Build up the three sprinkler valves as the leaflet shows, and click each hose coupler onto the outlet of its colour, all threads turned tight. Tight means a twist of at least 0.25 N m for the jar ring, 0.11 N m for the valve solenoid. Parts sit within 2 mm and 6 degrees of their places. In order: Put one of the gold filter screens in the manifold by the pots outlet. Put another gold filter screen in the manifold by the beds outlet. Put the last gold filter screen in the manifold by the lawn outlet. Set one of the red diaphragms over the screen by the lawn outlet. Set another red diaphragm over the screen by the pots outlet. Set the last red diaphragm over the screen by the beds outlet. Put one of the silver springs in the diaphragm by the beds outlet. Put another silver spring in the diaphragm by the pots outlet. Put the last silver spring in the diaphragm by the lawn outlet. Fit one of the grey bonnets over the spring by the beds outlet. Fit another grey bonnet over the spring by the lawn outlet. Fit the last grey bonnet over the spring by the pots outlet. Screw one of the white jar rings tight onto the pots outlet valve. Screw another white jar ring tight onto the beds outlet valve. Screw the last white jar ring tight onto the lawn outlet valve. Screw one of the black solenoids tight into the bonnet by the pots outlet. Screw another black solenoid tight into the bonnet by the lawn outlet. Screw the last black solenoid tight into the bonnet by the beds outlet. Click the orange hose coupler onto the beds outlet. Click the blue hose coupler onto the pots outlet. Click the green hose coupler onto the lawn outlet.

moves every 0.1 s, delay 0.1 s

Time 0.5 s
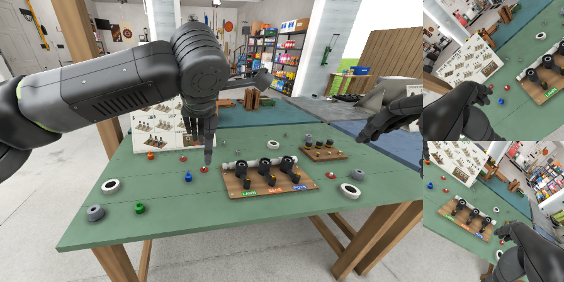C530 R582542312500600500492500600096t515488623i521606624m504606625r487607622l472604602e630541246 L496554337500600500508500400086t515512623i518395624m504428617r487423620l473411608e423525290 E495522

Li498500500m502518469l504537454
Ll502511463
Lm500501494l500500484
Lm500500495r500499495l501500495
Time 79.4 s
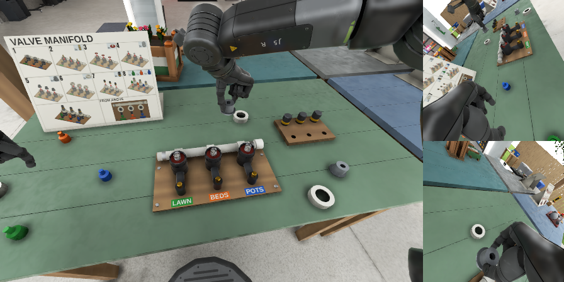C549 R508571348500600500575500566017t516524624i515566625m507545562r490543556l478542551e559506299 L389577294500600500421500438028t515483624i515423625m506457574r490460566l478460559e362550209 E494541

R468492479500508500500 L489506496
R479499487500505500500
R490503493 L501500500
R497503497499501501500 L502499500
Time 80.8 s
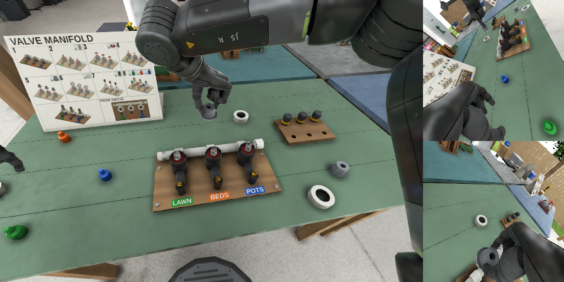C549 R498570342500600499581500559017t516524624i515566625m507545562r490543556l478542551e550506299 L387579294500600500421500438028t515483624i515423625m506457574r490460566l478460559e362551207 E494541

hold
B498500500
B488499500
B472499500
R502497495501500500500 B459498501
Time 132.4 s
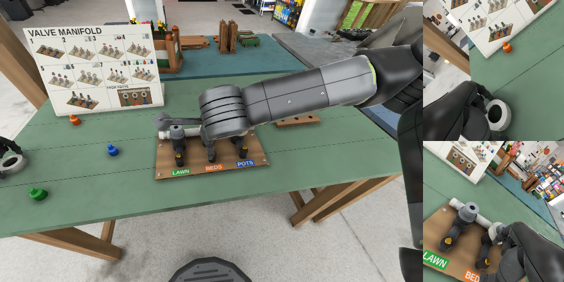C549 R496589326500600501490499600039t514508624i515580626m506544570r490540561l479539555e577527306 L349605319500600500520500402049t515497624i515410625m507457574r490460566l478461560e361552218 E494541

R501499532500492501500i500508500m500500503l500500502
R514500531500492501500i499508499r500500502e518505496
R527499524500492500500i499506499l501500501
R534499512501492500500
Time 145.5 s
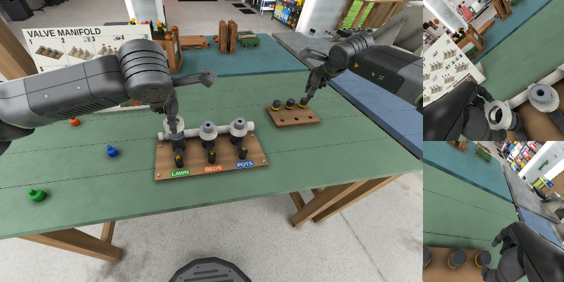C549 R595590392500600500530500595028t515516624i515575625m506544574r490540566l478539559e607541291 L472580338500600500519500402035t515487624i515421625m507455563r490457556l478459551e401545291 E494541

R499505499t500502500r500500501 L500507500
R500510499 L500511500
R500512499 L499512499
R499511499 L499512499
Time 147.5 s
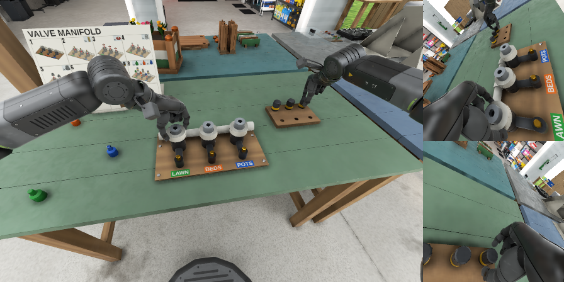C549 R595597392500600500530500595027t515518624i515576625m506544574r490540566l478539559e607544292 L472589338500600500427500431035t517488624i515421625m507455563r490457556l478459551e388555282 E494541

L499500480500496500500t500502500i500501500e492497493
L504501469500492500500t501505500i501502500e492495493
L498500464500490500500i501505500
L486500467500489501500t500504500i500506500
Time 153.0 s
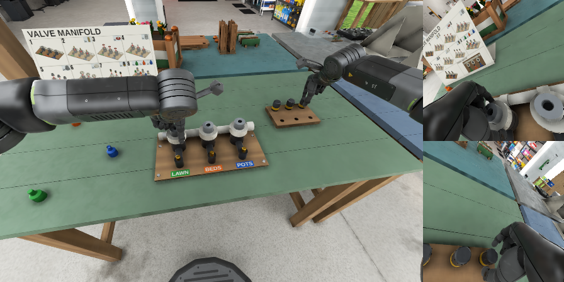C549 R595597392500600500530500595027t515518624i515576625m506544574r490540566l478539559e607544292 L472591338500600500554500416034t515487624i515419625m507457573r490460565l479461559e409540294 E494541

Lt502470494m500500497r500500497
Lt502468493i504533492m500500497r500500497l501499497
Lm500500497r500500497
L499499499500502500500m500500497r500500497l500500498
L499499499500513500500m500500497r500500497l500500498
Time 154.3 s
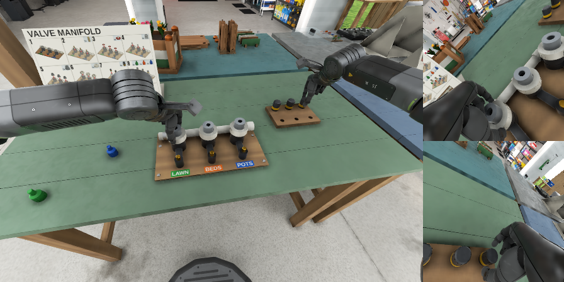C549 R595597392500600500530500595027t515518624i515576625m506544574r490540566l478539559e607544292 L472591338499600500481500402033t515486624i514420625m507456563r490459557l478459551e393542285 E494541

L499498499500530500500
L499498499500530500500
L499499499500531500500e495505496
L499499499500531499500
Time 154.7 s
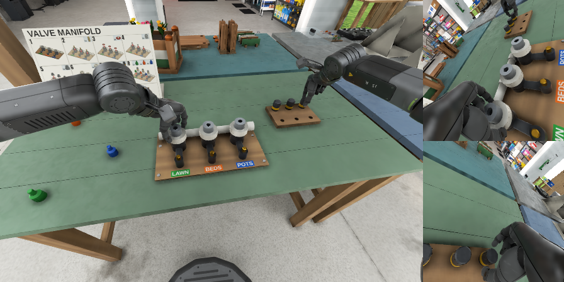C549 R595597392500600500530500595027t515518624i515576625m506544574r490540566l478539559e607544292 L472591338500600500441499419033t516486624i514420625m507455563r490458556l478459551e388545281 E494541

L499498499501531500500
L500498498501531500500t497469492r500499499
L500498498500531500500t493469492i506534491
L499499499500495500500
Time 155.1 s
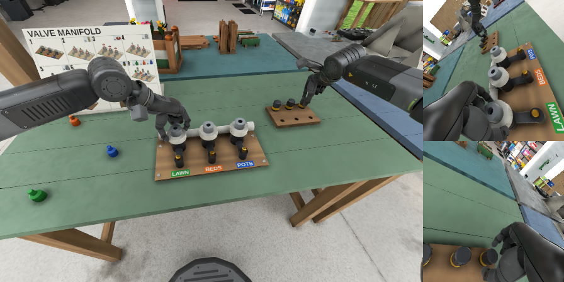C549 R595597392500600500530500595027t515518624i515576625m506544574r490540566l478539559e607544291 L472591338500600500413500450033t522485624i513420625m507455563r490458556l478459551e388549281 E494541

Lt490469492
hold
hold
L498499501
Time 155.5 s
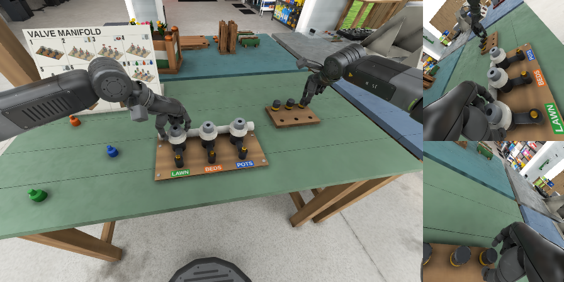C549 R595597392500600500530500595027t515518624i515576625m506544574r490540566l478539559e607544292 L472591338500600500416500446033t515486624i515420625m507455563r490457556l478459551e387549281 E494541

L498499501501502500500
L498499500501511500500t498468492
L498499500500519500500
L498499500500516500500
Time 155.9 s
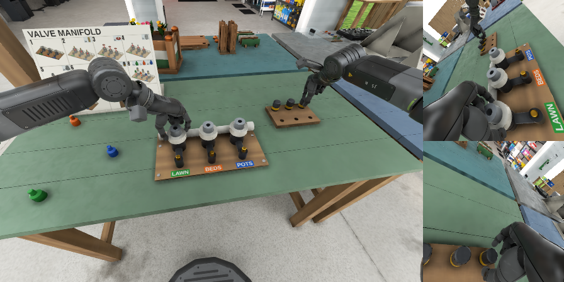C549 R595597392500600500530500595027t515518624i515576625m506544574r490540566l478539559e607544292 L472591338500600500412500453033t516486624i515421625m507455563r490457556l478459551e388550282 E494541

hold
hold
Lt493468492
L499499499500502500500
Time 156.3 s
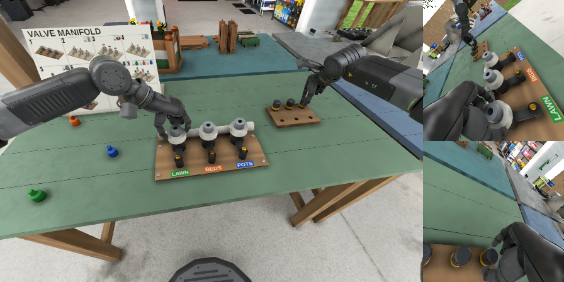C549 R595597392500600500530500595027t515518624i515576625m506544574r490540566l478539559e607544292 L472591338500600500408500461033t519486624i514421625m507455563r490457556l478459551e388551282 E494541

hold
hold
Rt500505500i500495500 Lt495484498i503517498
Lt499500500i500501500
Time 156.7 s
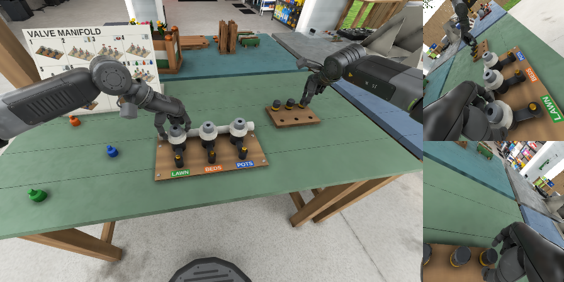C549 R595597392500600500530500595027t515518624i515576625m506544574r490540566l478539559e607544292 L472591338500600500408500462033t519486624i514421625m507455563r490457556l478459551e388551282 E494541

Ri500495500m500500501 Lt500501500i500499500
Rt500504500i500495500 L499499498t500501500i500499500
Rt500504500i500495500 Lt499502500i500499500
Rt500504500i500495500 Lt499502500i500498500
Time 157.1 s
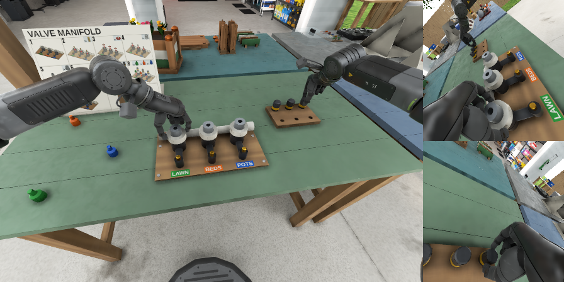C549 R595597392500600500530500595018t515524624i515569625m506544574r490540566l478539559e607544292 L472591338500600500407500463036t519488624i513418625m507455563r490457556l478459551e389551282 E494541

Rt500504500i500495500 Lt498508500i501492500m500501504r500502504l500500502
Rt500504500i500495500 Lt498506500m500502507l500501503
Rt500503499i500496499m500500499r500500499 Lt497504500i501497500m500502507r500502507l501502506
Rt500509497i501491497m500500497r500500497l501501498 Lt498500500i501501500m500500506
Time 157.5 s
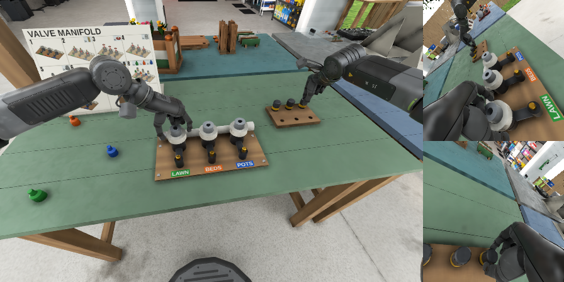C549 R595597392500600500530500595014t515526625i515566626m506544575r490540566l478539559e607544292 L472591338500600500407500463046t517494625i514411625m507457568r490459559l478459553e389551282 E494541

Rt501514496i502487496 Lm500499505r500501504l500500503
Ri502487496m500500497r500500497l501500497 Lr500500502l500500502
R499493498t501515496i502487496m500500497r500500497l500500498 L497495500500499500500r500500502l500500502
R498485496500499500500m500500497r500500497l500500498 L495488501500498500500r500500502
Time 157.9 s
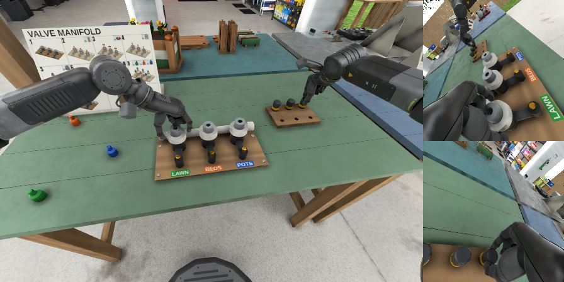C549 R595597392500600500530500595012t515527624i515565625m507544571r490540563l479539556e607544291 L471591338500600500407500463045t516494625i515412625m507457574r490460564l479460558e389551282 E494541

R493477488500496500500m500500497r500500497l500500498 L485483507500496500500
R485474474500491500500 L470484514500492500500
R477474463500487500500m500500497r500501497l500501498 L457488520500488500500e488494489
R472474457500485500500 L450492522501486500500e486495486
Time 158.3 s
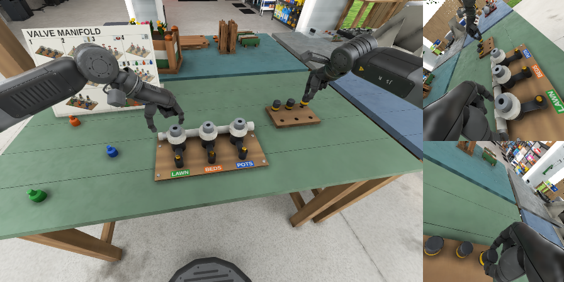C549 R590588383500600500520500598012t515527624i515565625m507544567r490540559l479540554e613540285 L461585343500600500412500453045t516494625i515412625m507457574r490460566l479460559e385548279 E494541

R468475456500483500500t502514497m500500497r500501498l500501498 L447495521501485500500e485497484
R464477459500482500500 L445496519500484500500
R460480461499481500500m500501497r500501498l500501498 L444498518500482500500
R457481464499481500500 L445499516500482501500
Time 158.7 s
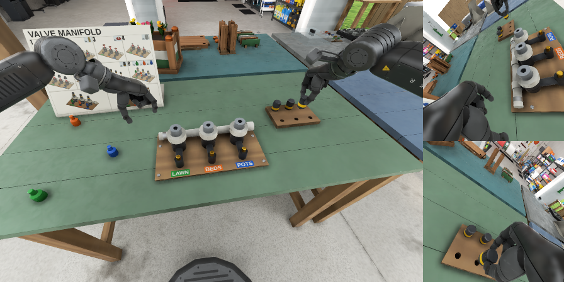C549 R576579367500600501495499600012t515527624i515565625m507544564r490541557l478541552e620539276 L439583352500600500425500434045t516494625i515412625m507457574r490460566l479460559e379548273 E494541

R453482466499480501500 L444500515500482501500
R452483469499480501500r499502499 L444500514500482500500e491498488
R450485472500481500500 L444502514501481500500e492498489
R447488476500481500500 L444503513501481501500e493499490
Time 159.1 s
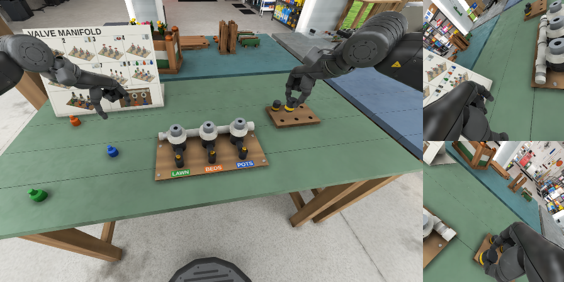C549 R557573355500600500468500595013t515527624i515565625m507545563r490543556l478542551e620537276 L416584359500600500444500417045t516494625i515412625m507457574r490460566l479460559e376548268 E494541

R445491480500481500500e485489517 L444506511500482501500e495502493
R445494484499482501500e481489520 L445508510500483500500e496503494
R446496487500484501500e478490522 L445508510501483500500e497502495
R449500490500486500500e476492523 L444510509500483501500
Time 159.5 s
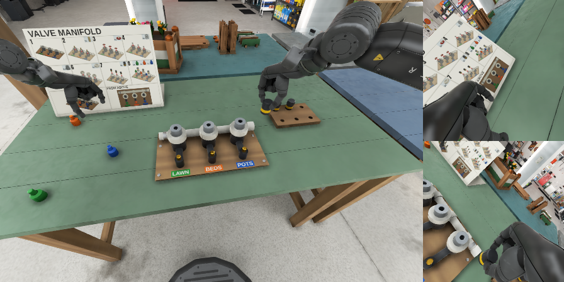C549 R534570348500600500445500584013t515527624i515565625m507545563r490543556l478542551e613533284 L393587364500600500467500405045t516494625i515412625m507457574r490460566l479460559e374548265 E494541

R460503493500490500500 L447509509500485501500
R474507495500494501500 L451510508500487501500
R487507497500497501500 L461510506501490501500
R496504498 L475509503501493501500
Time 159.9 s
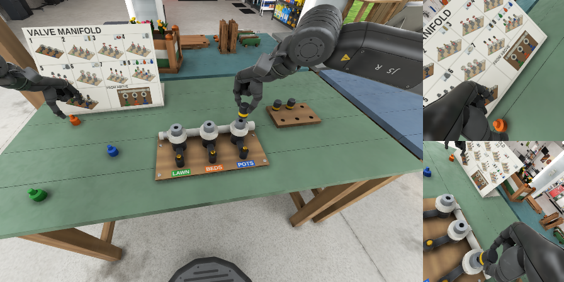C549 R522572346500600500437500578013t515527624i515565625m507545563r490543556l478542551e607531289 L375591367500600500484500401045t516494625i515412625m507457574r490460566l479460559e375549266 E494541

L487507501
L495503500
L500500500500499500500
hold
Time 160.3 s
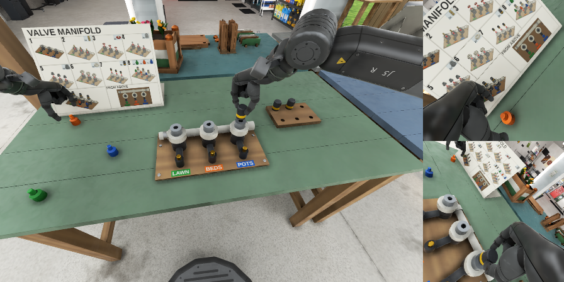C549 R521573346500600500437500577013t515527624i515565625m507545563r490543556l478542551e606532290 L369594368500600500489500401045t516494625i515412625m507457574r490460566l479460559e376551267 E494541

L501498499500500500500
L501498499
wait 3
R502499499 L502498499
R503499499 L503498499
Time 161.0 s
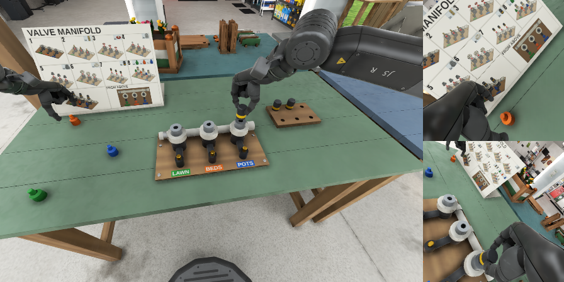C549 R521573346500600500437500577013t515527624i515565625m507545563r490543556l478542551e606532290 L369594368500600500489500401045t516494625i515412625m507457574r490460566l479460559e376551267 E494541

L503498499
hold
hold
R501502499
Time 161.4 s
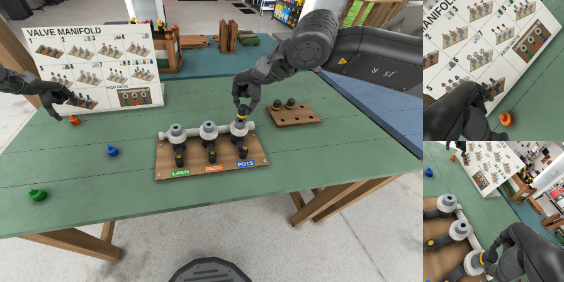C549 R522573346500600500437500577013t515527624i515565625m507545563r490543556l478542551e607532290 L370594368500600500489500401045t516494625i515412625m507457574r490460566l479460559e376551267 E494541

R500505499500500499500
R501506499
R501505499501503499500
R501503499500518500500
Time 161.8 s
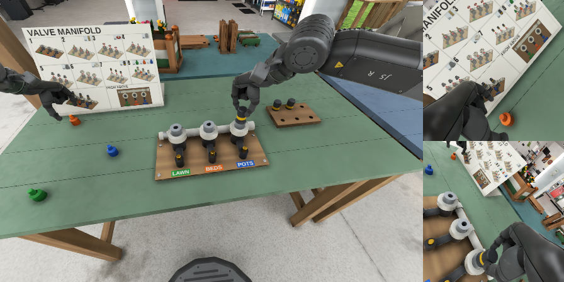C549 R522575346501600500438500578013t515527624i515565625m507545563r490543556l478542551e607532290 L370594368500600500489500401045t516494625i515412625m507457574r490460566l479460559e376551267 E494541

R501500499500535500500
R501500500500544500500
R501500500500546500500
R501500500500548500500e466481516
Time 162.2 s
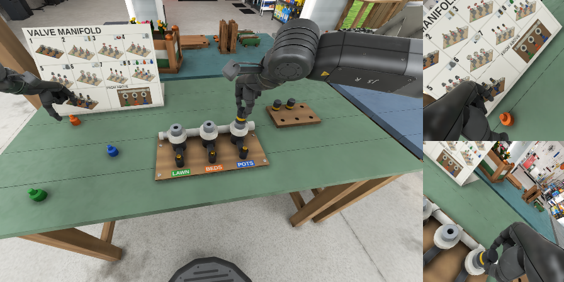C549 R522576346501600499488501599012t515528624i515565625m507545563r490543556l478542551e600527294 L370594368500600500489500401045t516494625i515412625m507457574r490460566l479460559e376551267 E494541

R501500499500545500500
R502499499501529500500
hold
R502499499500502500500
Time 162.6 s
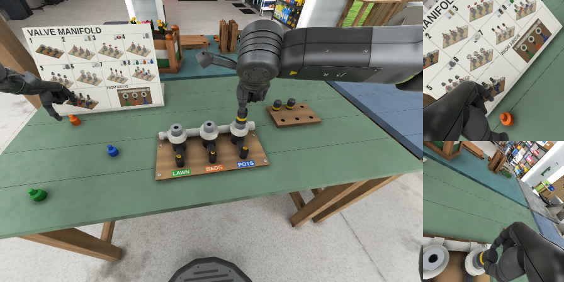C549 R522576346501600500530500595013t515528624i515565625m507545563r490543556l478542551e591522298 L370594368500600500489500401045t516494625i515412625m507457574r490460566l479460559e376551267 E494541

hold
hold
R500500494t501507498i501493498
R500500488500499501500t499500500i500500501
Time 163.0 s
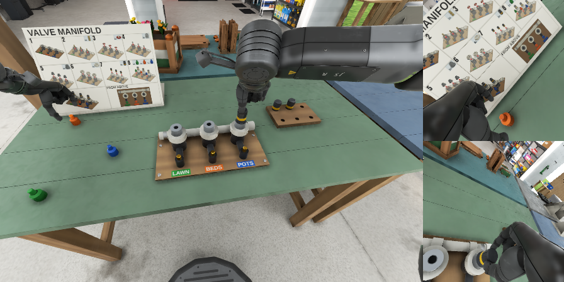C549 R522576346501600500531500595012t516528624i515566625m507545563r490543556l478542551e590522298 L370594368500600500489500401045t516494625i515412625m507457574r490460566l479460559e376551267 E494541

R505500482500494501500t500498500i500499500
R510501478500489500500t499495500i500497499
R509501476500486500500t500496500i501494498
R502501477499485501500t500496500i501493498
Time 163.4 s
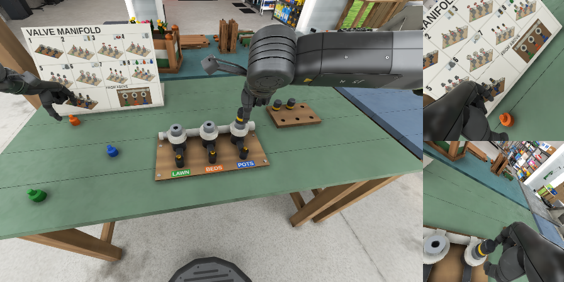C549 R525576339501600501519499598019t515526624i514574626m507545563r490543556l478542551e597523294 L370594368500600500489500401045t516494625i515412625m507457574r490460566l479460559e375551267 E494541

R494500483499485501500t500495500i502497499m500499504r500498504l501498502
R489500491499486500500i501502500m500499506l501497503
R487500501500485500500m500500506r500498507l500499504
R487501510500485500500i501505501m500501504l500499503
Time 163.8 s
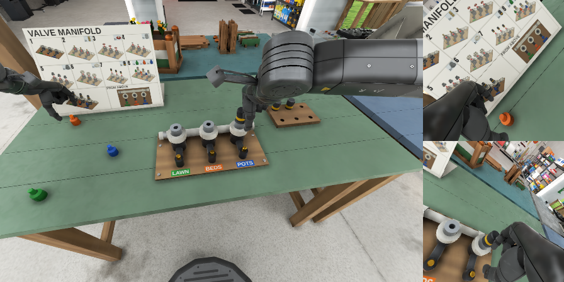C549 R522576335500600500502500600020t515521624i515569624m507544567r490541559l479539553e600524293 L370594368500600500489500401045t516494625i515412625m507457574r490460566l479460559e375551268 E494541

R492501517500485500500i501507501m499501504r500500504
R499501520499486500500i500510502m500500502r500500502l501500502e506506499
R510501518500486501500i499511501m500499504r500500502l501500502e511507494
R517499511500486501500i498508501m500499503r500500502
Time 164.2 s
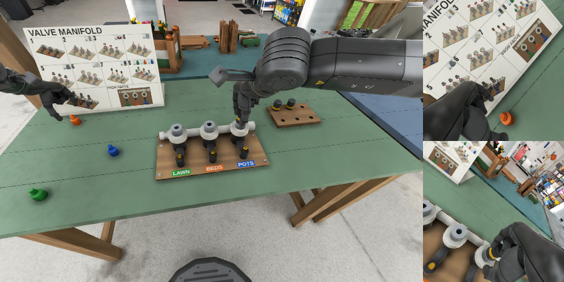C549 R520577342500600500479500598023t515521624i517573626m506544572r490541564l479539557e602527293 L370595368500600500489500401045t516494625i515412625m507457574r490460566l479460559e376551268 E494541

R522499503500486500500i498505500l500500502
R522499495500486500500i498500500
R519499489500486501500i499497500l500500502
R514499484500486501500i500493500
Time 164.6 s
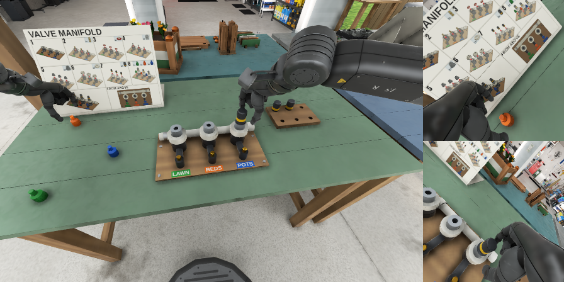C549 R528577341500600500460500592028t515521624i513583626m506544574r490541566l478539559e610532286 L370595368500600500489500401045t516494625i515412625m507457574r490460566l479460559e376551267 E494541

R505499484500486500500i501490499
R496499485500485500500i502488499
R486499490500484500500i502489499
R480500497500484500500i502495500
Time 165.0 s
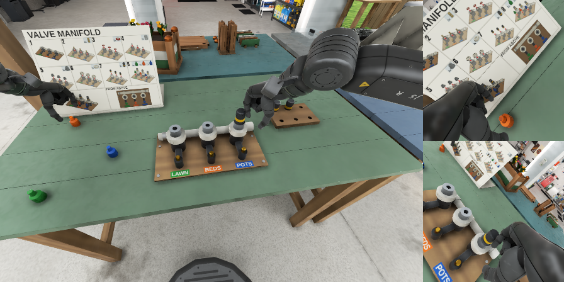C549 R528577337500600500443500582021t515521624i515569624m506544574r490541566l478539560e613534284 L369594368499600500489500401045t516494625i515412625m507457574r490460566l479460559e375551268 E494541

R481501508500485500500i501500500
R486502515500485500500i500504501
R496501519500486500500i499508501
R504500519500487500500i499510502
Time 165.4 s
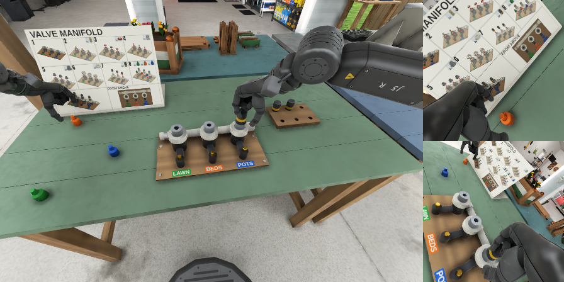C549 R522577341500600500427500568019t515521624i517565624m506544574r490541566l478539560e610535288 L370595369500600500489500401045t516494625i515412625m507457574r490460566l479460559e376551268 E494541

R504500517500492500500i498511502
R500500511i498505501
R497499504i499501500
Ri500498500
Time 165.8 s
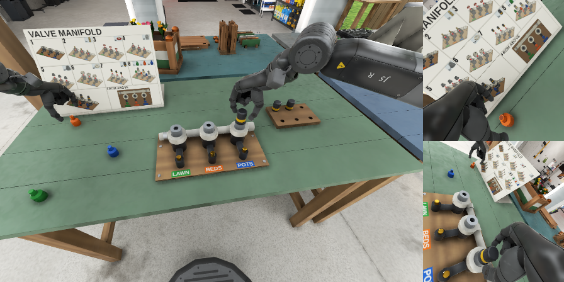C549 R522577346500600500422500563024t515521624i515576626m506544574r490541566l478539560e608536290 L370595368500600500489500401045t516494625i515412625m507457574r490460566l479460559e376551267 E494541

Ri500497499
R500499499
hold
hold
R504499496
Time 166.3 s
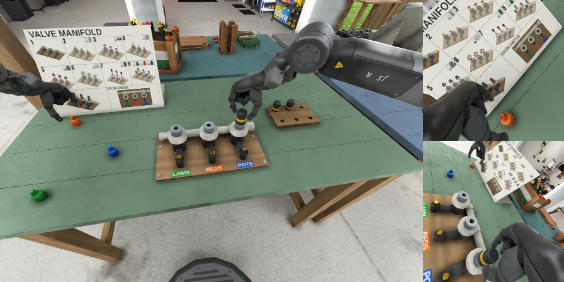C549 R522577346500600500422500563023t515521624i515573625m506544574r490541566l478539560e608536290 L370595368500600500489500401045t516494625i515412625m507457574r490460566l479460559e376551268 E494541

R509498493e506498494
R515498496e510501491
R520499499e510512493
R522500496i500494500e512522493
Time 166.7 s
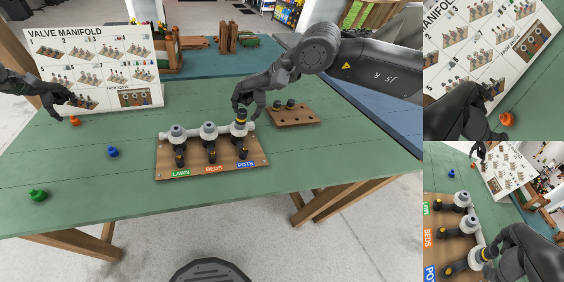C549 R525577344500600500422500563025t515521624i515578625m506544574r490541566l478539560e610536288 L370595368500600500489500401045t516494625i515412625m507457574r490460566l479460559e376551267 E494541

R520500489i500490500e513527492
R512500483i502486500e510520493
R500500480i503487499e503507497
R487500482i503490499
